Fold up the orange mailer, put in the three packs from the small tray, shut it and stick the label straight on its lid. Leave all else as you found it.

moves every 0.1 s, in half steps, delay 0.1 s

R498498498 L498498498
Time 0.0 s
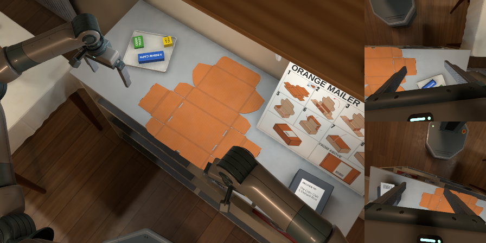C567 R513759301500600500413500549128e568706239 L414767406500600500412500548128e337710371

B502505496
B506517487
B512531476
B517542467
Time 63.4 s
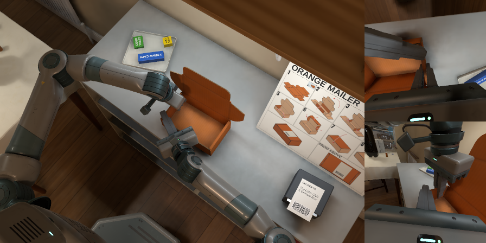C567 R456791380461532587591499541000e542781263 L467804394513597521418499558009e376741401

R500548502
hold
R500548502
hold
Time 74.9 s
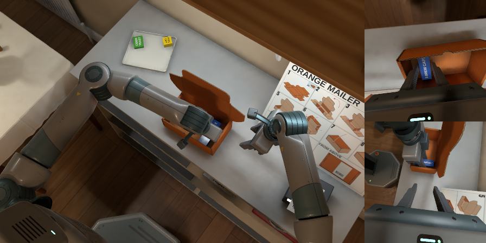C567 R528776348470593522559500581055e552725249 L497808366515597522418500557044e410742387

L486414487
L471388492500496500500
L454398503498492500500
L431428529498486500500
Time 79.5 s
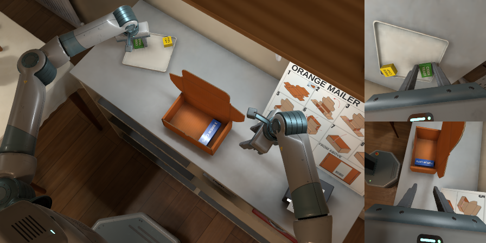C567 R528776348470593522559500581055e552725249 L426808466497597526401500486048e356743403

hold
L498496498500500500483
hold
hold
hold
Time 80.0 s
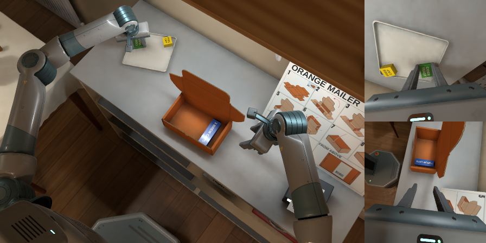C567 R528776348470593522559500581055e552725249 L426808466497597526401500486038e356743403

hold
hold
L498498498500500500490
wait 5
L499458494500502500500
L503422484500504500500
L514416452498510500500e496460499
L525444417496516499500e490472500
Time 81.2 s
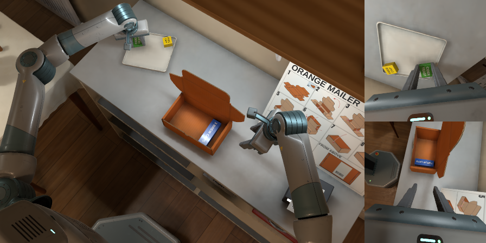C567 R528776349470593522559500581055e552725249 L426802465497597526401500487038e355741403

L530474392496518501500e484486499
L532486384496518499500e484492499
L532492380496518499500
L532492382496518499500
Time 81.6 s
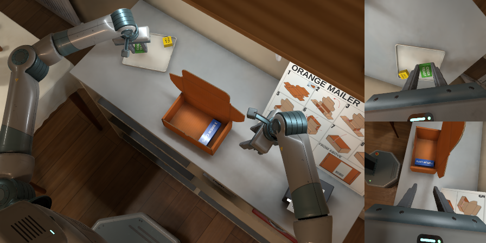C567 R528776348470593522559500581055e552725249 L432795446500597525400500499038e351736403

L532488382496520497500
L532488382498520498500
L534484382498520498500
L538482383498520498500
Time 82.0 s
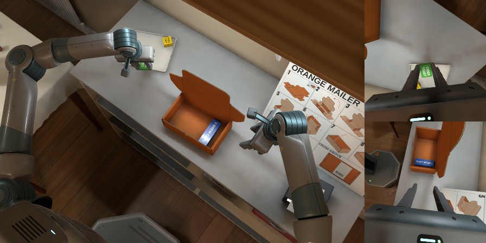C567 R528776348470593522559500581055e552725249 L437793428504597524400501509038e350736403

L543480386498522498500e537486499
L547478387500522498500
L553476390500524498500
L558476395502524498500
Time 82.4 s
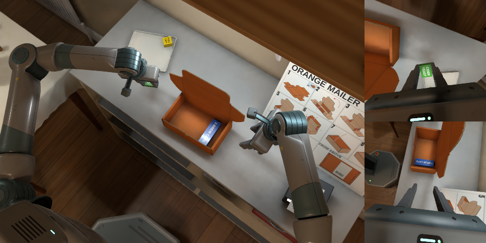C567 R528776348470593522559500581055e552725249 L445790408508597524403503522038e355734403

L566474403502524498500
L576474407502524498500e588480487
L583478413500524500500e595480482
L590482420500524500500e600482477
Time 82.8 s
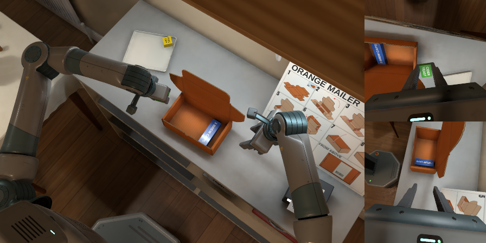C567 R528776348470593522559500581055e552725249 L456786390512596524407503537038e368731401

L596490430502524502500
L598498440502522502500
L591522453502520502500
L578548467500518502500
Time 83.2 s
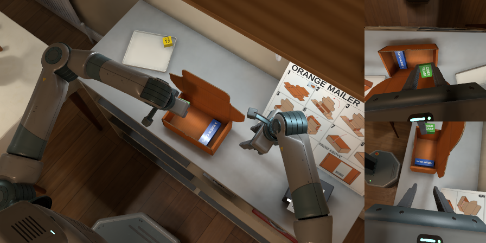C567 R528776348470593522559500581055e552725249 L473784377514596522413501550038e387728396

L550580484500512500500
L524600495
L504594503e504556503
L498574502
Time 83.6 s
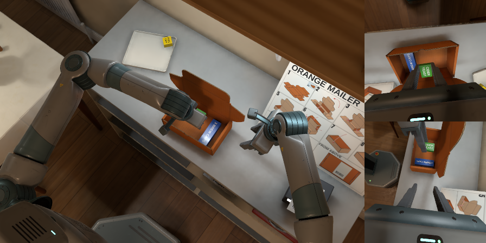C567 R529776348470593522559500581055e552725249 L485799373514597521418500557038e398738393

L496548501
L496532497
L496516499
L498506500500500500510
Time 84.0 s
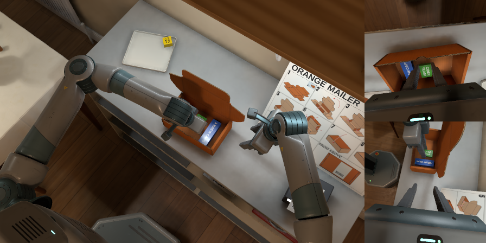C567 R528776348470593522559500581055e552725249 L485808373515597521418500557038e397742394

hold
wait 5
L496498499
L496498501
hold
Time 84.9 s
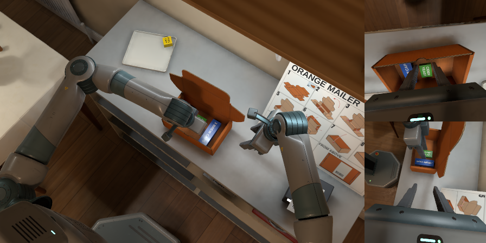C567 R528776348470593522559500581055e552725249 L485809373515597521418500557048e397742394

hold
hold
L498454500
L496410501
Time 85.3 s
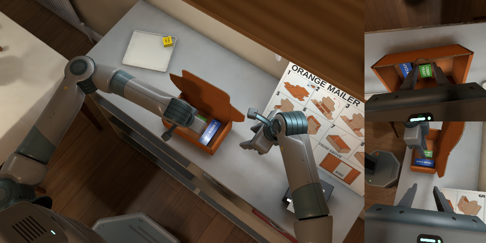C567 R528776348470593522559500581055e552725249 L484808373515597521418500557048e397742394

L482384507503506496500
L464394517503512495500e454442513
L439426541504520493500
L420456563504526491500
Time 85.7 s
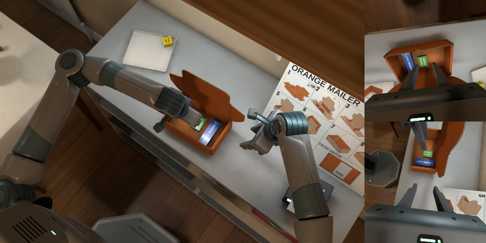C567 R529776348469593522559500581055e552725249 L481790375518596522420501561048e393733395

L408484581504528491500
L408496590504530489500
L414504595506528489500e355526522
L421508598506528489497
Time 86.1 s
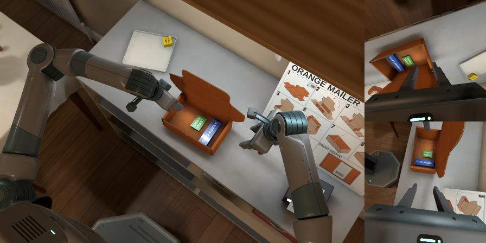C567 R528776348470593522559500581055e552725249 L466787390528594520433504574048e370733401

L428510604508528489500
L437510610508528489500
L447510614508528489500
L454510617508526489500
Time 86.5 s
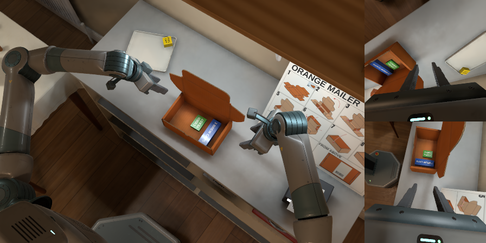C567 R528776348470593522559500581055e552725249 L453789409538591519447505585045e346739403

L461510621508524489500e442524492
L469508622508524489500e460518494
L477506624508522491500
L483504623508522491500
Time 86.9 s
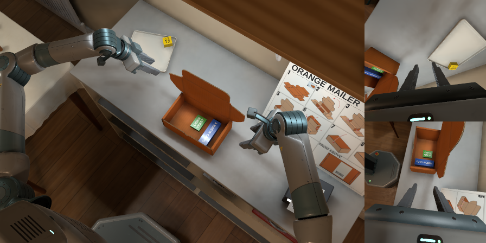C567 R528776348470593522559500581055e552724249 L447791431546587515462504592045e334743401

L489504624508520491500
L496504624508518491500
L504512621507518493500
L514518611507518493500
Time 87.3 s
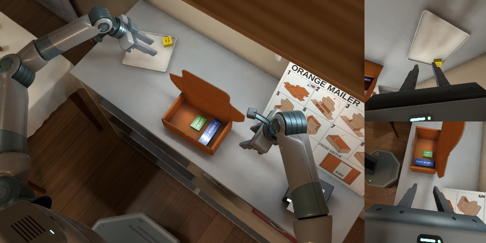C567 R528776348470593522559500581055e552724249 L445792454552584512474502597045e336746402

L514516574
L507506534
hold
hold
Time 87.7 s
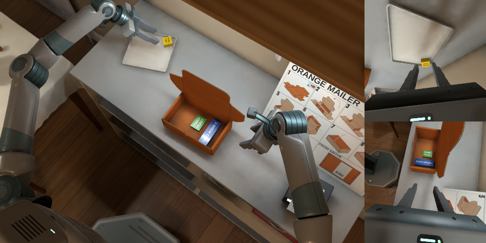C567 R528776349470593522559500581055e552724249 L447795466555583510481501598045e346749403

L501496496502500500500
hold
L504502499
L514518503500504500500
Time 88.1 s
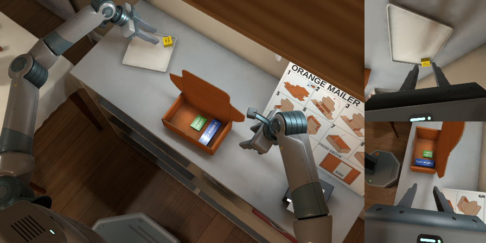C567 R528776348470593522559500581055e552724249 L447795466555583511481500598045e346749403

L527538506500506500500
L537554507500506500500e555524499
L540556506e553520498
L528544504e541518498
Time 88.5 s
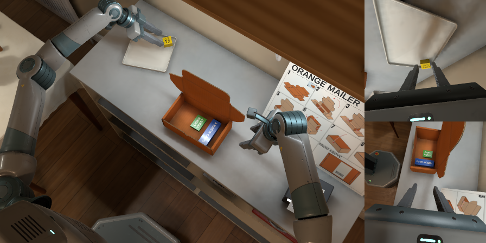C567 R528776348470593522559500581055e552725249 L453803468555583509484500599045e354752403

L518526500
L508510500
L502502498
hold
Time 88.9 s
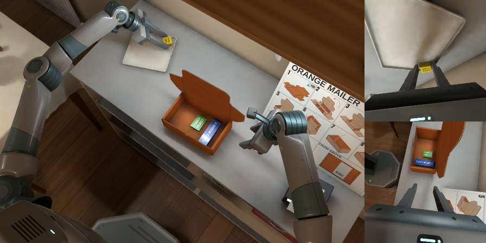C567 R528776348470593522559500581055e552725249 L455807468555583509484500599045e356753403

L498498498
hold
L498498498500502500482
hold
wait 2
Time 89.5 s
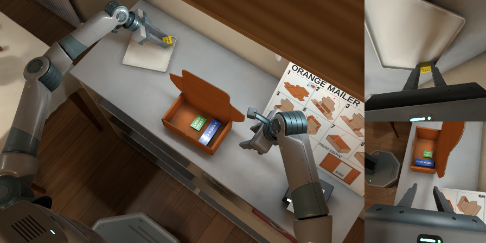C567 R528776348470593522559500581055e552725249 L455807468555583508485500599034e357754403

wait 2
L500498498500500500490
L498490498
L499456494500496500500
L497420485500494500500
L493420456500486500500
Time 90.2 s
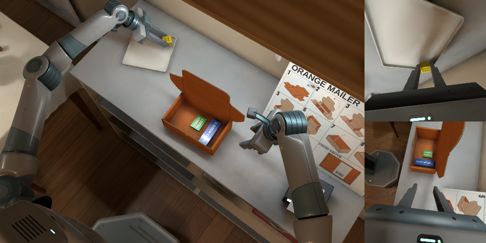C567 R528776349470593522559500581055e552725249 L455803468555583509483500599033e356753403

L487448422500480500500
L482476396500476498500e413484497
L479488383498476498500
L480490378496476497500
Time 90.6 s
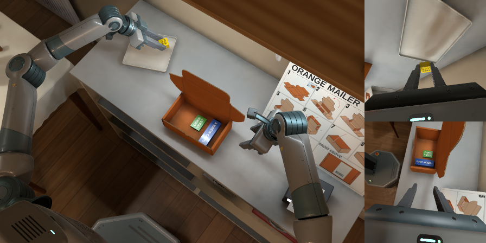C567 R528776348470593522559500581055e552725249 L453794454554583517471499596033e344748403

L481492374496476499500
L483490374496476499500
L484486374498474500500
L492482376498474498500
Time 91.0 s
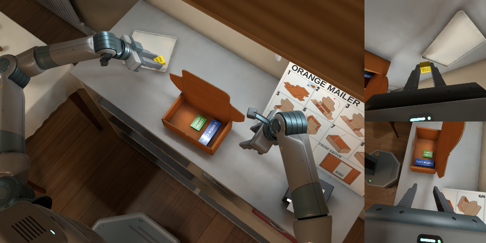C567 R528776348470593522559500581055e552725249 L449792430551582526454501589033e331745401

L498478377498474498500e516484503
L510476380498472500500
L522474382498472500500
L539474386498470502500
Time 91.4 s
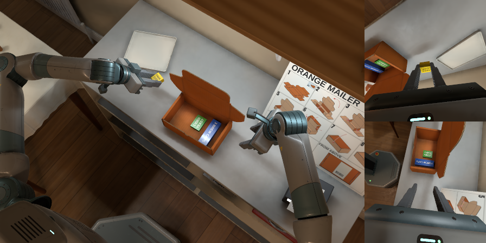C567 R528776348470593522559500581055e552725249 L450788408547582534440502580033e336742402

L554472393500470502500
L572476404500470502500e658472503
L586482417500470502500e671472492
L593502435499472504500e662484484
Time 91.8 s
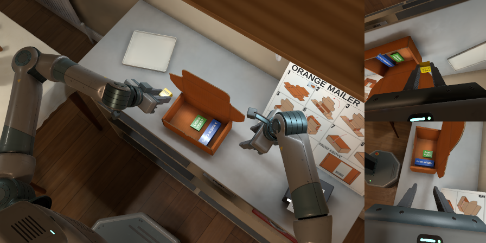C567 R528776348470593522559500581055e552725249 L460785393540582541427501569033e354739403

L589528453499474504500
L567562473500482502500
L535592489
L511596498
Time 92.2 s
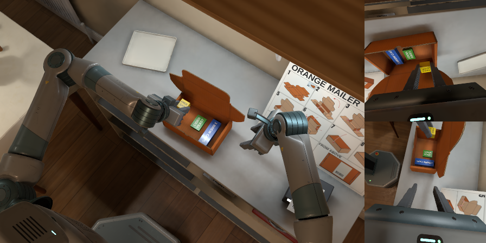C567 R529776348469593522559500581055e552725249 L475791385531583546418499557033e381739399

L498582500500500498500e502552498
L498556500
L498538498
L498520500
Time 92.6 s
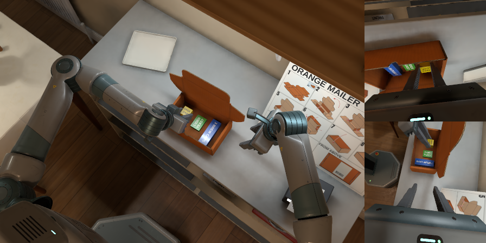C567 R528776348470593522559500581055e552725249 L476805385532583546418500557033e383748399

L498508500500500500511
hold
hold
hold
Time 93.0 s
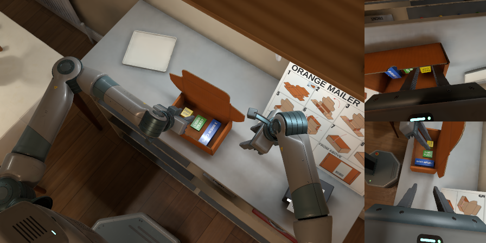C567 R528776348470593522559500581055e552725249 L476807385532583546418500557044e383750399

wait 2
R510502520498498498500 L495454495
R525504540 L492416490500502500500
R534508556497496495500 L490400490500514500500e483438503
R532508553497498495500 L489418492499528504500
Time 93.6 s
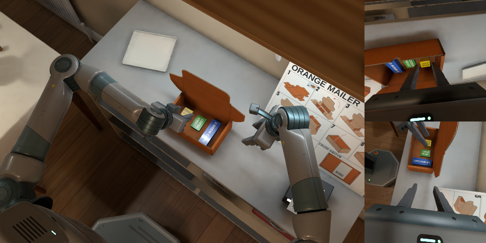C567 R531777353470593521558500582055e551725252 L475798384532583546418500557044e383746399

R521506537 L491432496499538506500
L488440498498542508500
R502498502500500498500 L484444501498544508500
L476446505498544508511
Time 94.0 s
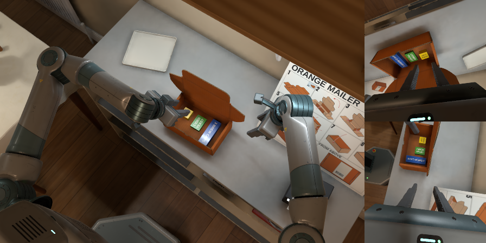C567 R535778359471594520557500582055e548725261 L473787383538585537434497575044e376737400

L467458514498544508500
L461468523499544506500
L456480528499544506500
L453486529498544508500
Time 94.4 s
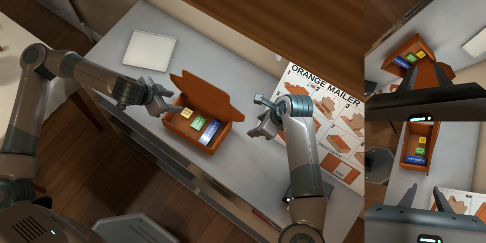C567 R535778359471594520557500582055e548725261 L468779386543587525457495590055e364734402

L453492531498544508500
L455492532498544508500e439504500
L456494536498544508500e443504499
L460494539498546508500
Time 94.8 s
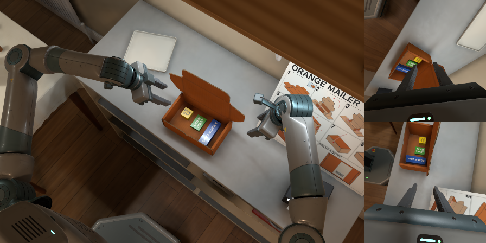C567 R535778359472594520557500582055e548725261 L460778392544589512484495599055e350735403

L465496542498546508500
L474496548498544508500
L484496550498544508500
L493498554501544506500
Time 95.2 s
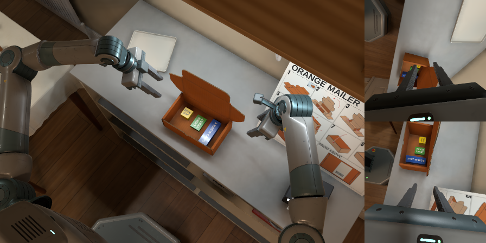C567 R535778359472594520557500582055e548725261 L454778400541591499512496599055e344736402

L504500552501544506500
L512500551500544508500
L518500551500544508500
L520500553500542508500
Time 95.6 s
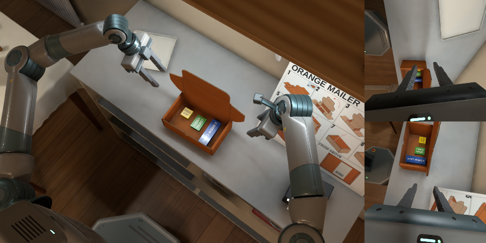C567 R535778359472594520557500582055e548725261 L455778410535593487539498592055e349737403

L525502566501534504500
L530500575502522502500e587488495
L523500558502510502500
hold
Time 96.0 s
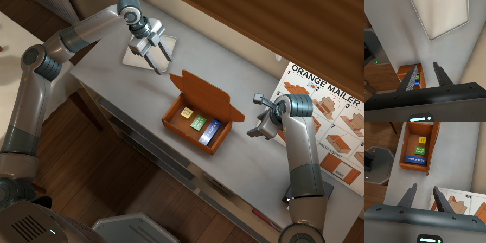C567 R535778359472594520557500582055e548725261 L460778422529594480557501582055e363736402

L501500506
L498498500502500498500
hold
L498498500
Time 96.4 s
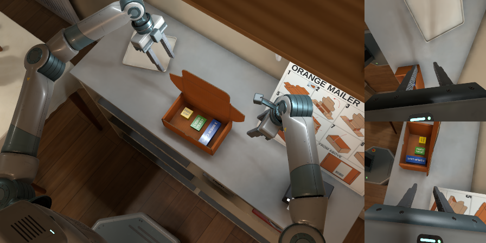C567 R535778359472594520557500582055e549725261 L461778424528594480557500582055e367735402

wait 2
R498496498
L500498498
R498496498
R498496498
